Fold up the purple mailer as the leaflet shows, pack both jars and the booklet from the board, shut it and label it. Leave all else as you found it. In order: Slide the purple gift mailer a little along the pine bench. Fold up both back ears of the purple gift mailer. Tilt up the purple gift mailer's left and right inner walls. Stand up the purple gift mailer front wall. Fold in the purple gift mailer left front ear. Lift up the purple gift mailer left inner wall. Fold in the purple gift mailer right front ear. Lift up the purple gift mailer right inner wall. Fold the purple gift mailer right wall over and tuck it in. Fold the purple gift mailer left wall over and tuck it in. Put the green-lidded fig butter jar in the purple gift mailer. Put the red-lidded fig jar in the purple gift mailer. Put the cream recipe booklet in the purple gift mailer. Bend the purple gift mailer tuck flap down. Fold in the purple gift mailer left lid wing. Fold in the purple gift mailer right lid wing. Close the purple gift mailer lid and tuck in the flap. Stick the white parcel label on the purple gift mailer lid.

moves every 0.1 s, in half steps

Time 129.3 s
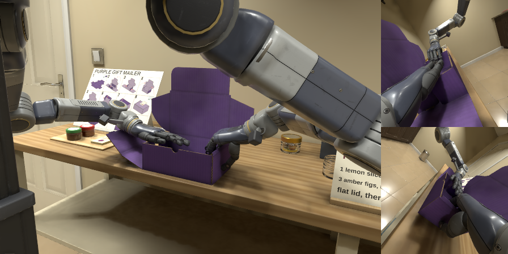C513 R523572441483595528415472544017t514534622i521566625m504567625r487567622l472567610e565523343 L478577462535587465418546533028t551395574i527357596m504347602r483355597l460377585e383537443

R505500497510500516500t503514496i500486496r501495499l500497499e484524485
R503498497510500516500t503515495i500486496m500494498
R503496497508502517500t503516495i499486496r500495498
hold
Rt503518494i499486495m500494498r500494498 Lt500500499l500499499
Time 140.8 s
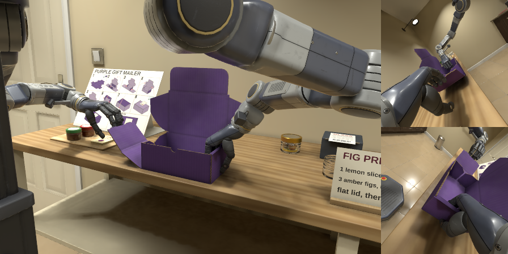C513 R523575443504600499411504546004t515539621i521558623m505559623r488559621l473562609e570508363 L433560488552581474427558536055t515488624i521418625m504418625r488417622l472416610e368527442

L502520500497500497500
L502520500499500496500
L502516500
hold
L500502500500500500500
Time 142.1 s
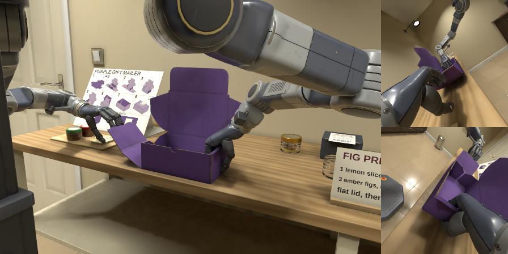C513 R523575443504600499411504546004t515539621i521558623m505559623r488559621l473562609e570508363 L433564488554580474428560536055t515488624i521418625m504418625r488417622l472416610e370529442

L518490490e493498497
L535480482
L541478480
L541480480
L540480478
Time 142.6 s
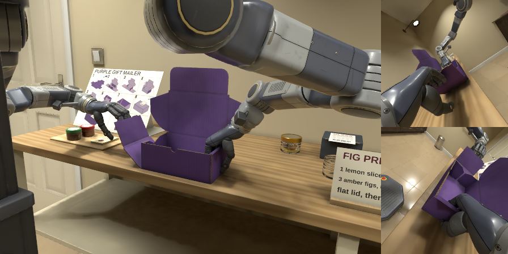C513 R523575443504600499411504546004t515539621i521558623m505559623r488559621l473562609e570508363 L441559484554580474428560536055t515488624i521418625m504418625r488417622l472416610e369530440

L540480478
L543484480e503506497
L544488479e504504499
L544490477e506508499
L544494477m500499500e510510498
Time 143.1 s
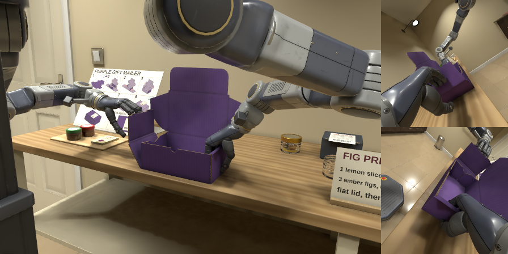C513 R523576443504600499411504546004t515539621i521558623m505559623r488559621l473562609e570508363 L454555478554580474428560536054t515488624i521418625m504419625r488417622l472416610e370532439

L544498477e512510499
L542500478e512510499
L541506480e514510499
L541510480e514510499
L539512481e514510499
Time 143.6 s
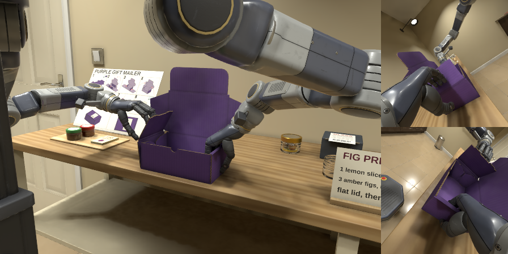C513 R523576443504600499411504546004t515539621i521558623m505559623r488559621l473562609e570508363 L465556472554580473428560536055t515488624i521418625m504418625r488417622l472416610e374535439

L539514481500500502500e515510501
L541512480504500509500e510500508
L542510478508500517500e506490517
L542512478512500524500
L541512480515500527500r500501500
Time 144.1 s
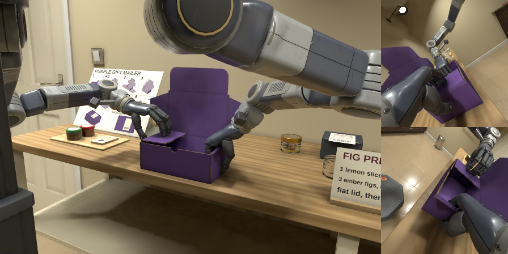C513 R523576443504600499411504546004t515539621i521558623m505559623r488559621l473562609e570508363 L476559467542588479421547539055t515488624i521418625m504418625r488417622l472416610e376534442

L526510488514500525500m499500501
L511510495511500522500t500499500i500501500m500500501r500503500l500503500
L503510497508500519500t500494500i500503500m500501500r500506500l500505500
L502510500508500517500t500491500i500504500m500502500
L502512500507500513500l500503500
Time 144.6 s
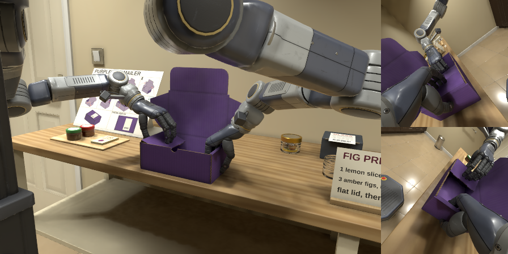C513 R523576443504600499411504546004t515539621i521558623m505559623r488559621l473562609e570508363 L478562466526596487414529542052t515486624i521420625m504418625r488423622l472420610e378528449

L502512500507500511500i500504500m500503500r500502500
L500514498504500509500
L500516500504500507500t500494500i499504500m500503500r500502500l500501500e502488508
L498516500504500507500t500493500i500504500r500502500l500503500
L496516501503500505500t500493499i500504500m500502500r500503500
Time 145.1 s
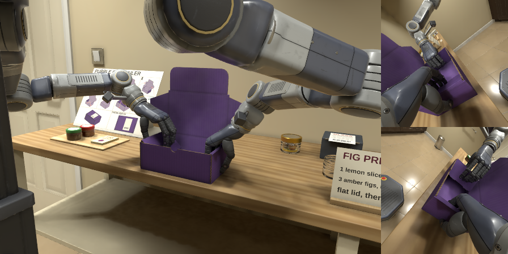C513 R523576443504600499411504546004t515539621i521558623m505559623r488559621l473562609e570508364 L477566466516598492412518544043t515481625i521425625m504422625r488426622l472424610e378524451

L496516501504500501500t501493499i500504500m500503500r500503500l500504500
L496518501504498499500t501493499i500504500m500504500r500503500
L494516499505498497500t501493499i500505499r500503500l500503500
L494516501507500494500t501491499i500505499m500503499r500503500l500503500
L492516502505500495500t500491498i500505499m500503499
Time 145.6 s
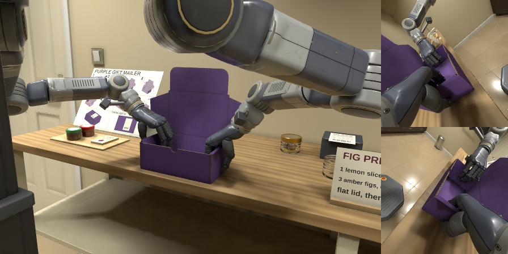C513 R523576443504600499411504546004t515539621i521558623m505559623r488559621l473562609e570508363 L475569467519598497412518544030t516474624i521430624m504427625r488431622l472429610e377527448

L492514500505498495500t500491498i500505499m500503499r500502500l500502500
L494510499507498494500t500492499i500505500m500503500r500502500l500502500
L494508501507498494500t501492499i500507499m500503500r500503500
L494510501505498495500t501492499i500508499m500503500r500503499l500502500
L494510501505500495500t501490498i499510498m500504500r500504499l500503500
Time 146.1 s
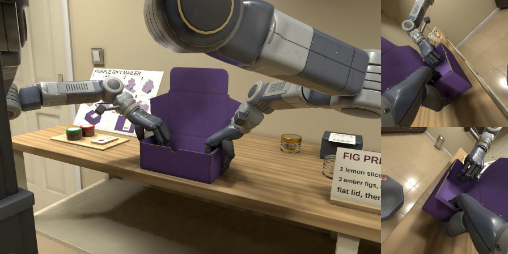C513 R523576443504600499411504546004t515539621i521558623m505559623r488559621l473562609e570508364 L474571467524597503412520543021t515468623i521433625m504431624r488432622l472432610e374530444

L492510502505500495500t502489497i499510497m500504499r500504499
L492510502505498495500t502489497i499512497m500505499r500504499l501503500
L492508502500498492500t502489497i500512497m500505499r500505499
L495504503495500487500t502489497i500513497m500505499r500505498l500503499
L495504503492500483500t503488496i500513496m500506498r500505498
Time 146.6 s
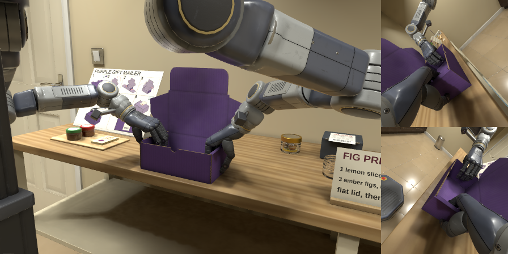C513 R523576443504600499411504546004t515539621i521558623m505559623r488559621l473562609e570508364 L473571468532595503414527543015t515465622i521435625m504434625r487434621l472434609e372533439

L493502504492500481500t503486496i499513496r500505498
L495500503492500481500e497518480
L495498503492498483500t504485495i500514495m501506497
L495498503495498489500
Lt504483494i500515495r501506498
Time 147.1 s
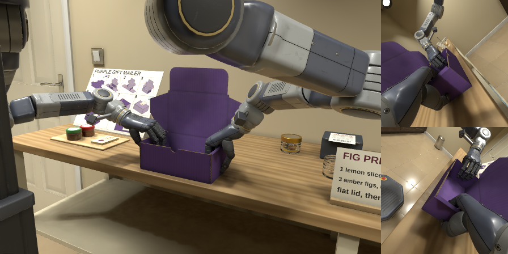C513 R523576443504600499411504546004t515539621i521558623m505559623r488559621l473562609e570508364 L473571468542591498418539542014t515464622i522436625m504435624r487434621l472432609e372537435

hold
Lt504482493i499516494m500507497
Lt503486495i499512496m500505498r500504499l500504500
Lt501495499i500504499m500502500r500501500l500501500
L499498502t500501500i500499500m500499500r500499500l500499500
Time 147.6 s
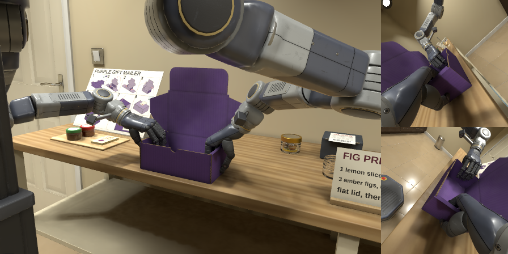C513 R523576443504600499411504546004t515539621i521558623m505559623r488559621l473562609e570508364 L473571468542591498418539542015t515464622i522435625m504434625r488433622l472431610e372537435

L500500502504496507500
L502502501510498516500m500501499r500501499l500501500
L502504500513498522500
L502506500511498522500t500499500i500503499
L502506500508500515500
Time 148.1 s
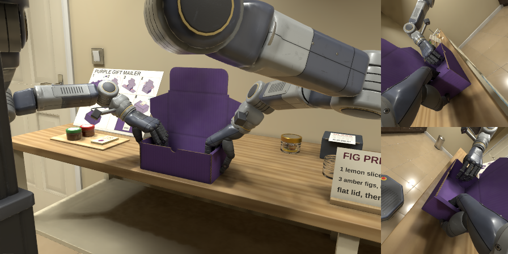C513 R523576443504600499411504546004t515539621i521558623m505559623r488559621l473562609e570508364 L473572468528596506413523543017t515465622i522433625m504433625r488433621l472431610e372532440

Lm500502500
Lt500506502i499500500m500499500r500503500l500502499
Lt501500501i499503500m499500500r500504500l500504499
Lt502486496i499509498m500504499r500502500l500503500
L499502502t504472488i499517495m500508498r500504499
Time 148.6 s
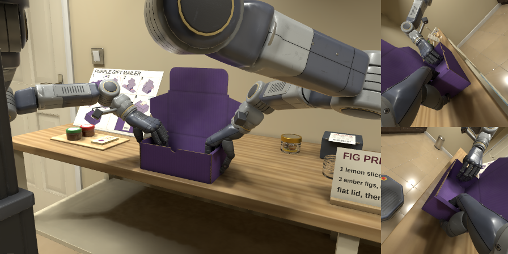C513 R523576443504600499411504546004t515539621i521558623m505559623r488559621l473562609e570508364 L473572468526596507412521544014t516464622i521436625m504435624r487435621l472435609e372531441

Lt504469484i499519493m500509497r501505498
Lt504470485i499519493m500509497r501505498l500504499
hold
Lm501507498l501504499
Li500516494
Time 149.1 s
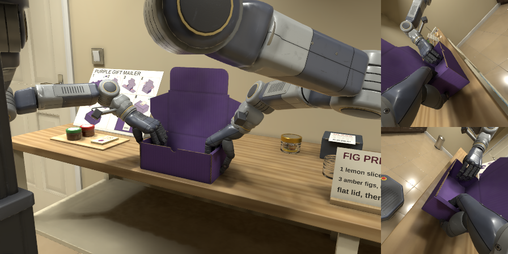C513 R523576443504600499411504546004t515539621i521558623m505559623r488559621l473562609e570508364 L473572468526596507412520544005t516460621i521440624m504439624r488437620l473436609e372531441

L501498498497498495500r500503500
L501496498493498489500
L501496498492500483500
L500496498492500481500r500504499e499516480
L500494498490500482500i498514494
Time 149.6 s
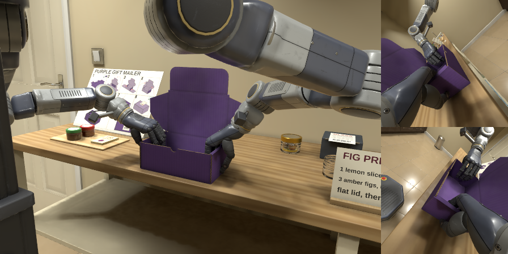C513 R523576443504600499411504546004t515539621i521558623m505559623r488559621l473562609e570508363 L472572468535594502415531543004t516460621i522442624m505440624r488438621l473435609e371534438

L500492500492498481500
L500492500492498481500r500504499
hold
Lt505469485i499513495
hold
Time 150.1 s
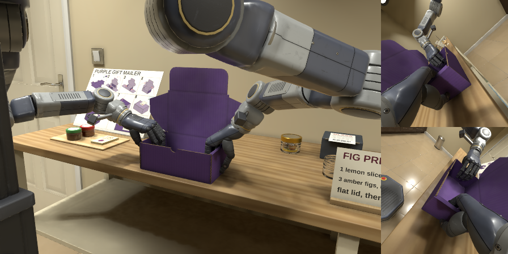C513 R523576443504600499411504546004t515539621i521558623m505559623r488559621l473562609e570508363 L473572468540592499417536542006t515462622i521442624m505441624r488439621l473434609e372536436

L498492500
L498498500498498492500t504471486i499511495m499503498r500504499l500504499
L500510500501498498500t504473487i499510496
L500520500502498500500t504475489m500502499
L502530500500498500500t504476490i500509497l500504500
L502536500t504478490
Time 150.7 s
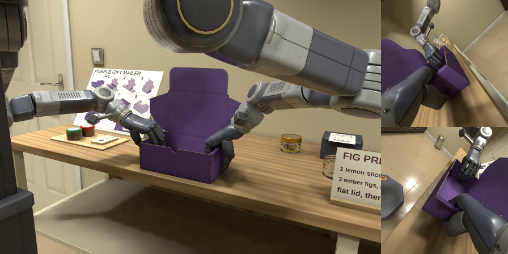C513 R523576443504600499411504546004t515539621i521558623m505559623r488559621l473562609e570508364 L472573468537593501415533542005t515461621i520442623m504440623r487439621l473434609e372535436

L502544500t503477490i500511496m500504499l500501500
L502546500t503478490l500502500
L502546500
Lt504479491i499510496l500502500
hold
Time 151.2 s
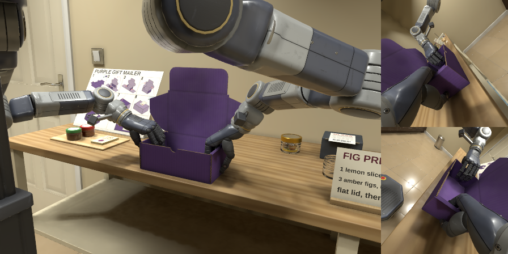C513 R523576443504600499412504546004t515539621i521558623m505559623r487559621l473562609e570508364 L472573468537593502415533541004t515460621i521442623m504440624r487439621l472432609e372536436

hold
hold
L504546499
L504548499
hold
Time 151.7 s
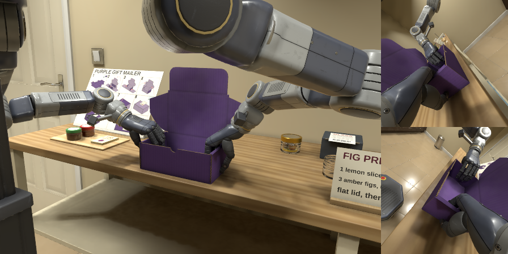C513 R523576443504600499412504546004t514539621i521558623m505559623r487559621l473562609e570508364 L472573468537593502415533541004t514460620i520441623m504440624r487439622l472432609e372536436

hold
hold
L504550499
hold
L504550499
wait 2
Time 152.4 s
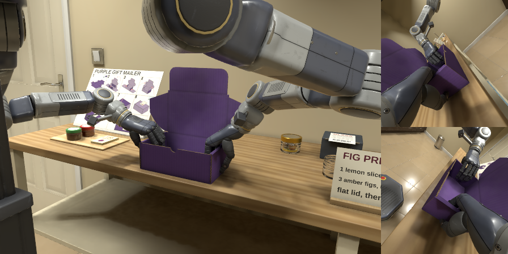C513 R523576443504600499412504546004t514539621i521558623m505559623r487559621l473562609e570508364 L472574468537593502415533541004t514460620i520441623m504440624r487438622l472432609e372536436

R501516496 L502542500e506512492
R500512498 L502532500
R501508504 L502522500
R504504507 L502512501
R508502515 L504506509
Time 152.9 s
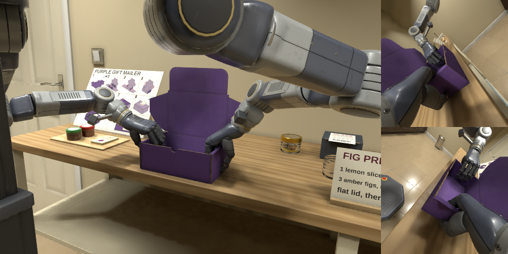C513 R523575444504600498411505546005t515539621i521558624m505560623r487560621l473562609e570508365 L472573468536593501415532542004t514460621i520441623m504440624r487439622l472433609e371535437

R509502521500500498500t503521491i499487496m500495499l500499500 L510502518
R512502524500502498500 L518502531499502496500
R512502526e493496522 L521502538499504496500
R508504515e494496518 L516502525
Rt503523490l500499500e497500507 L506502507
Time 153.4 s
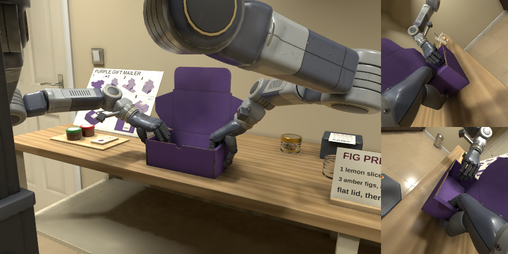C513 R527575451504600498412505547005t515539622i522557624m505559624r488559621l473562609e568507369 L476573476536593501416532543004t515460621i520441623m504440624r487439622l472433609e377533443

Lt503479491
hold
R500500498500500500500
Lm500504498
hold
